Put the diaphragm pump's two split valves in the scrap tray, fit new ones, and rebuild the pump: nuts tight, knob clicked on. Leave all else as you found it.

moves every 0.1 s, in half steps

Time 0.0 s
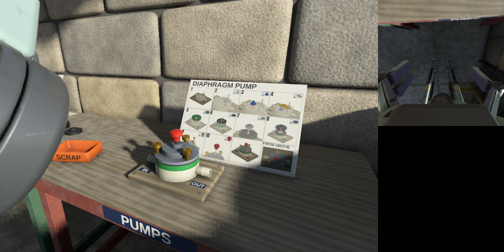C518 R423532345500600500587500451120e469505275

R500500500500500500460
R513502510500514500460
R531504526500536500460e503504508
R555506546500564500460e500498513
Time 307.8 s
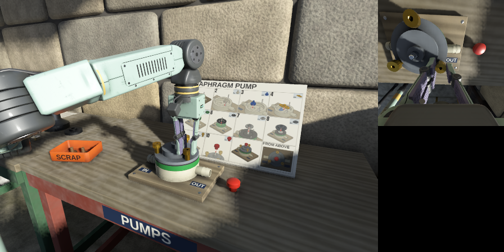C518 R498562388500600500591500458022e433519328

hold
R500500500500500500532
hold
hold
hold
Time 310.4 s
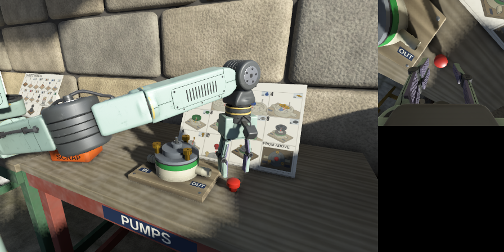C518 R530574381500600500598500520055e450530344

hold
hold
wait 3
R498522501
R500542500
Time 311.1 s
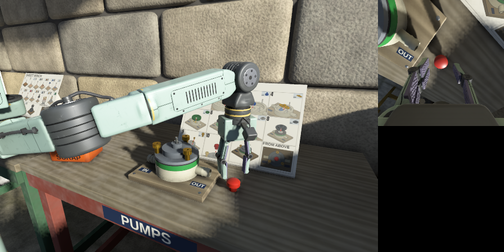C518 R530576381500600500598500520055e450530343

R500548500
R500536500
R499528498
R502520499
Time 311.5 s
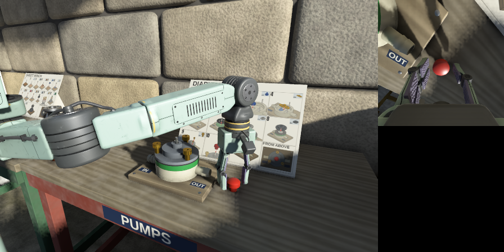C518 R530584381500600500598500520055e449534341

R500512500
hold
hold
hold
R500500500500500500470
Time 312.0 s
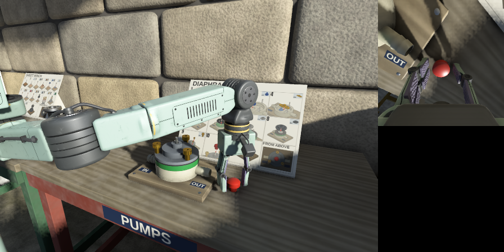C518 R530585381500600500598500520055e449535341

hold
hold
hold
hold
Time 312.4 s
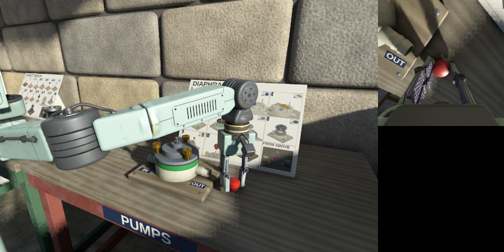C518 R530585381500600500598500520036e449535341

hold
hold
hold
hold
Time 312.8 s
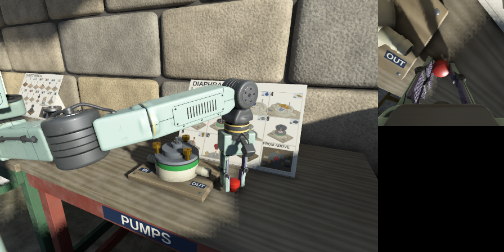C518 R530585381500600500598500520036e449535341

hold
R500492500
R500482500
R500468500
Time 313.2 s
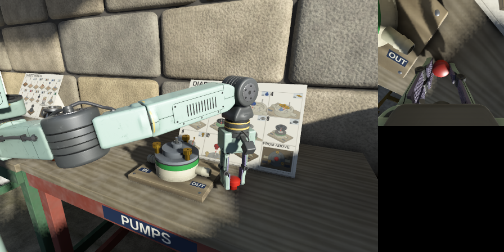C518 R530582381500600500598500520035e449534341

R500456500
R489438506
R467418516
R441410529
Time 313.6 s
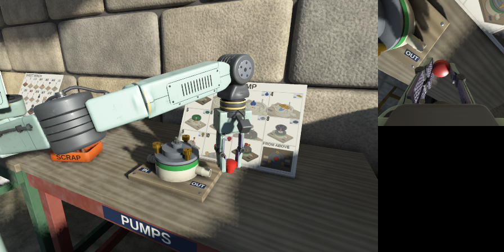C518 R526568383501600500598499520035e448528342

R419420539
R405430548e469466474
R401436549
R401442549
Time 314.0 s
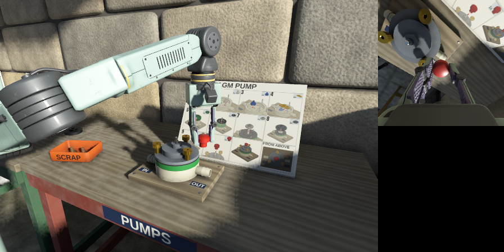C518 R507554393501600499598499520035e441520337

R401448549e478478485
R413466542e487492487
R438492529
R462510520
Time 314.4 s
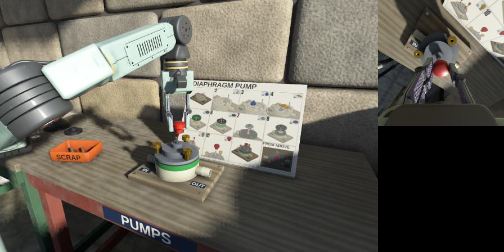C518 R491548400501600499598499520035e437516334

R485516510
R497512502
hold
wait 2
R500502500
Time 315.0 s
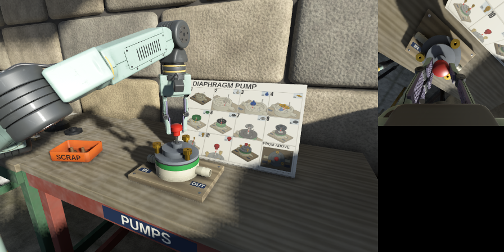C518 R490550401500600500598500520035e437517333

R500506500
R499508498
R499510498
R500510500
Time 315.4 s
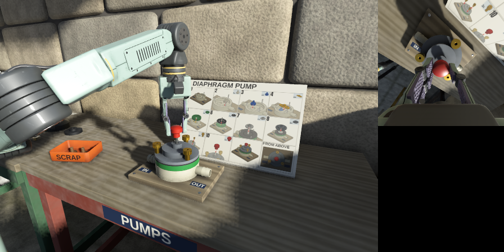C518 R490552401500600500598500520035e437518333

R500510500
R500510500
R500512500
R500510500
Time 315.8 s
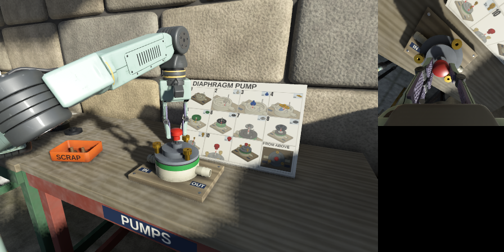C518 R490554401500600500598500520035e437519332

hold
hold
R501510502
R501516502
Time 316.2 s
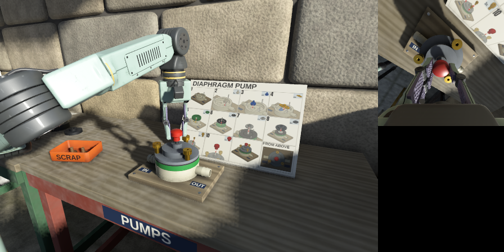C518 R490554401500600500598500520035e437519332

R501524502
R500530500
R500534500
R500536500
